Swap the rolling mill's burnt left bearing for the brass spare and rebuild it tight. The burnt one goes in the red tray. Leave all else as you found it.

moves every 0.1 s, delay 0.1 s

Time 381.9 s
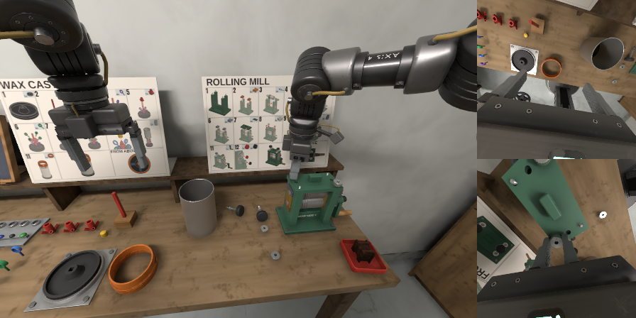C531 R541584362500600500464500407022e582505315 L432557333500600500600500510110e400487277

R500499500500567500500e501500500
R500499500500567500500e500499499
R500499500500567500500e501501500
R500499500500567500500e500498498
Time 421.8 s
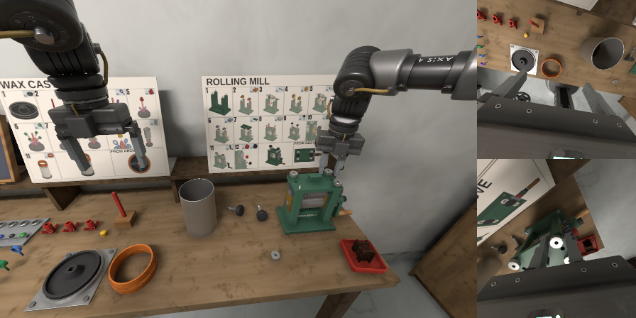C531 R569584365500600500597500476034e600508311 L432557333500600500600500510110e400487277

R500499500500487500500
R500500500500463500500e495492497
R500500500500443500500
R500499500500434500500
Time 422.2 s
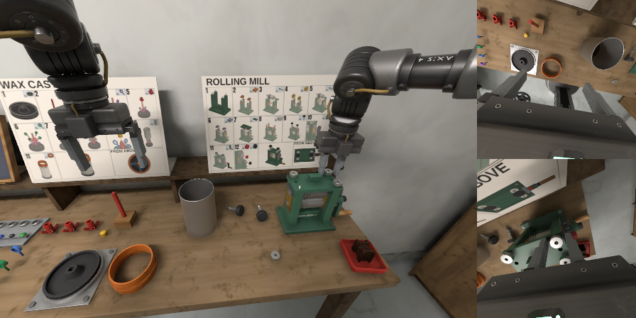C531 R569584365500600500600500506034e599507311 L432557333500600500600500510110e400487277

R500499500500433500500
R500500500500433499500
R500500500500434500500e497496498
R499500500500434500500e500500500
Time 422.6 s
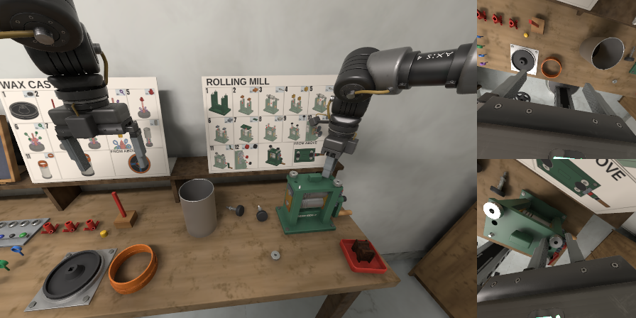C531 R568584365500600500558500582034e597504309 L432557333500600500600500510110e400487277

R500500500500433500500
R501500500500433500500e501500500
R501500500500432500500e501501500
R500500500501433500500
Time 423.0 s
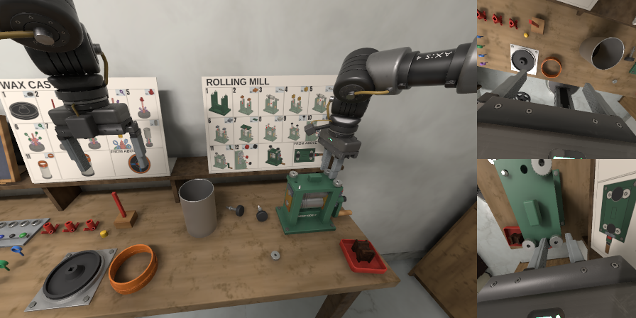C531 R569584365500600500462500592034e597503309 L432557333500600500600500510110e400487277

R500500500500433500500e501501500
R500499499500434500500
R500499500500433500500e501502501
R500500500500433500500
